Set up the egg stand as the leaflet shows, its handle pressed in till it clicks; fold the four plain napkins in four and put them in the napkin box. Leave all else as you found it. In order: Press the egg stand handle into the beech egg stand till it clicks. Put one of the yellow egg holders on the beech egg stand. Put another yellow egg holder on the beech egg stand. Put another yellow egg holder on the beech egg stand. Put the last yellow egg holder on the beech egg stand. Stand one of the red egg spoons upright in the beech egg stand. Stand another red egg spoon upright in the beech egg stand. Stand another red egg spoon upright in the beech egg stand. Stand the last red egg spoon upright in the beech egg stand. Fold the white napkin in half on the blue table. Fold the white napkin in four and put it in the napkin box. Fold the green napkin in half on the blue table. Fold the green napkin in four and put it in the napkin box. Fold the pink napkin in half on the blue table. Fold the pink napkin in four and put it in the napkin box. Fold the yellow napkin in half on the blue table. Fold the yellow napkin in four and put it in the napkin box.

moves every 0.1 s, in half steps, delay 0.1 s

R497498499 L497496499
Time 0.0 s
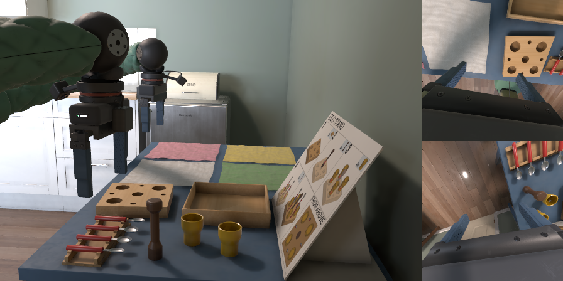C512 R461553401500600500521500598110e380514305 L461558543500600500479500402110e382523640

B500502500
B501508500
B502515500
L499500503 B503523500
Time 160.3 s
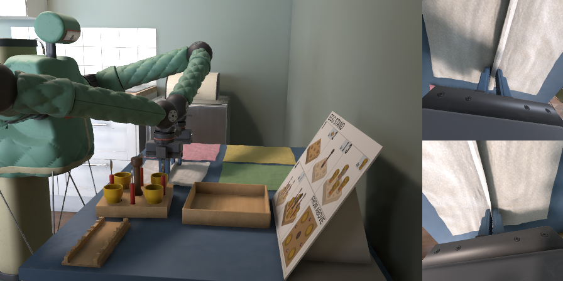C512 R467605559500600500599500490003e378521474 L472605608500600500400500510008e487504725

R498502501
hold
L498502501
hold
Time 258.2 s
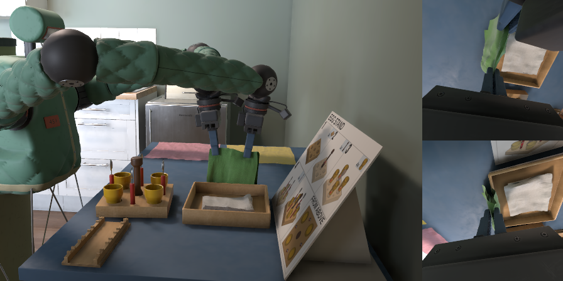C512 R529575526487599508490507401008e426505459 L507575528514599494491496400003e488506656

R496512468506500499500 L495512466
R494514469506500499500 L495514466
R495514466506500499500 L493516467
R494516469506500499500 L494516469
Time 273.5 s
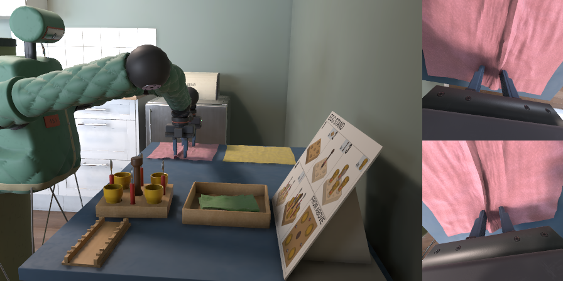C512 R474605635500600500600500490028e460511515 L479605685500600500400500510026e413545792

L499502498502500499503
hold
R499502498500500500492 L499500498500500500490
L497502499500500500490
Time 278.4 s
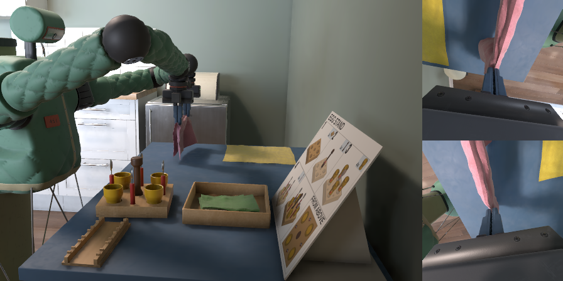C512 R472569620500600500599500490002e446493497 L477569669500600501401499510002e430532782

R489490435 L489492435e556482460
R491492434 L489494435
R491496434 L491496434
R491498434 L493496433
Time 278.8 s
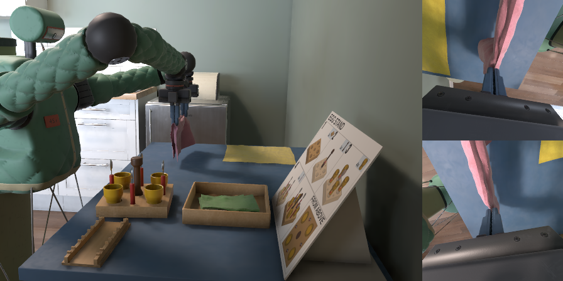C512 R470567606500600500599500490002e440494484 L475567655499600501400499510002e442528773

R493498433 L493498433
R494498435 L492498436e551484452
R492498436e468512449 L492498436e548482451
R491496434e465512449 L493496433e553484446
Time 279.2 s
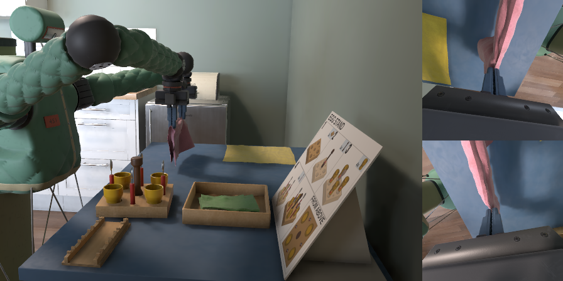C512 R469568592500600500599500490002e432497471 L474568641499600501401499510002e453523762

R491496434e465516449 L493498433e553488443
R496500434e466520450 L494500435e552490444
R497502433e466520450 L496502434e547490440
R498502435e466522455 L498502435
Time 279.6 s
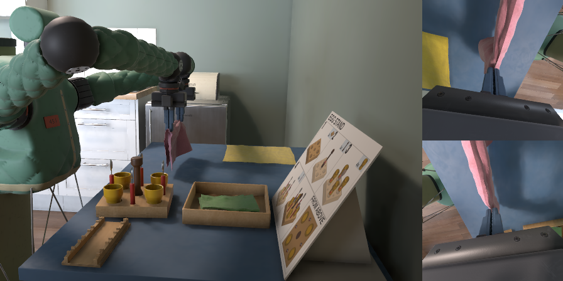C512 R468568578500600500599500490002e424499460 L473568627499600501401499510002e463520750

R501504436e467524457 L502504437
R505504443e473524463 L505504443
R505504451e476520470 L504504450
R503502464e484516479 L503502464
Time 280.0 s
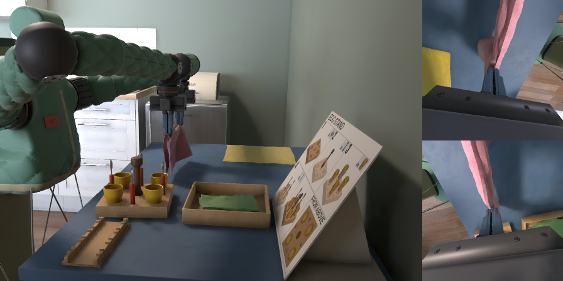C512 R469569565499600500599501490002e416502451 L474569614499600501401499510002e471518739

R501500477e492512489 L500500479
L498498492
hold
hold
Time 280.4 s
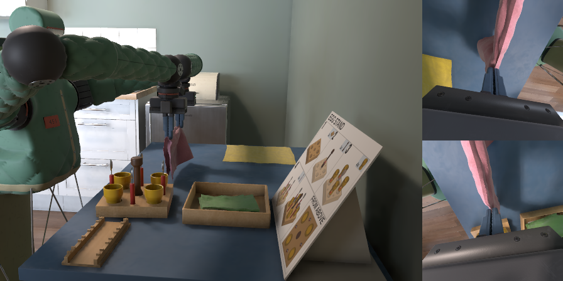C512 R470570561500600500599500490002e414503449 L475570610499600500401499510002e472518736

L500496500
hold
hold
hold
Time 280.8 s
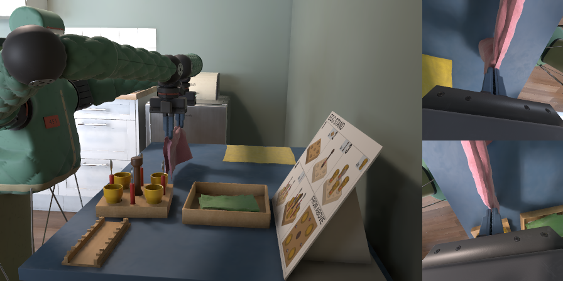C512 R470570561500600499599500490002e414503449 L475570610499600500401499510002e472518736

hold
L496498502
hold
L496498502
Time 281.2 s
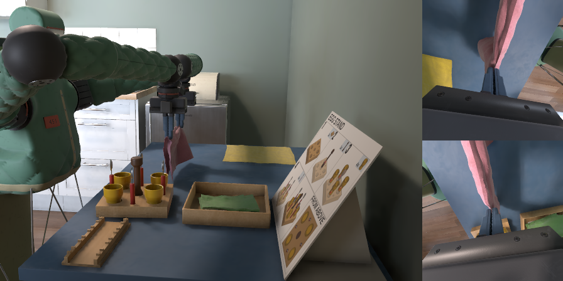C512 R470570561500600499599500490002e414503449 L475570611499600500401499510002e472518736

L498498501
hold
hold
R502500499 L502500499
R506502499 L506502499
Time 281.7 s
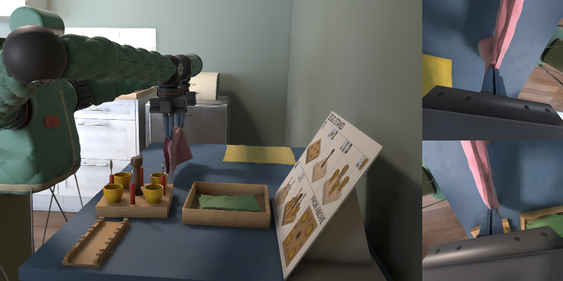C512 R470570561500600500599500490002e414503450 L475570611499600500401499510002e472518736

R517506498501500502500 L516506496
R525510495502500504500 L525508495499500503500
R529514495500498504500 L531512494500500504500
R534514495500500504500 L534514495500500504500
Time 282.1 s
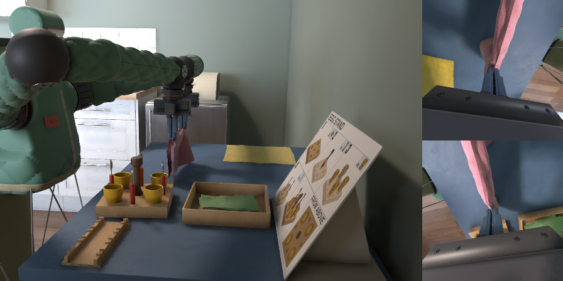C512 R474572561498600500599502490002e417506450 L479572610498600500401498510002e473520735

R536512494500500504500 L537512496500500504500
R537510493502500504500 L537510496500500504500
R538510495500500504500e525514516 L537510493500500504500e512510484
R537510496500500504500e527510520 L537510493500500504500
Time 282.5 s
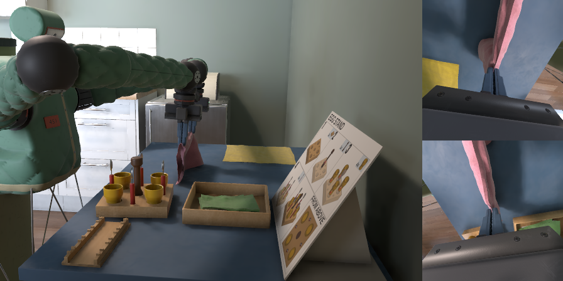C512 R483575560494600501599506490002e421508453 L488575609494600500401494510002e475523733

R538508498500500504500 L537508496500500504500
R538510495501500506500 L538510498501500506500
R538512495501500506500 L539510497501500506500
R537512496501500506500 L537510496501500506500
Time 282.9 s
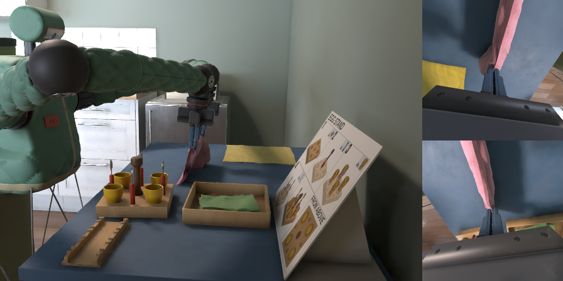C512 R491578559489599501599511490002e425511456 L497578608489599501401489510002e477525731

R537512496499500507500 L536512494501500506500
R537512496499500507500 L536512494502500508500
R535512497502500508500 L537512496502500508500
R534514495502500508500e528516526 L535512497500500509500
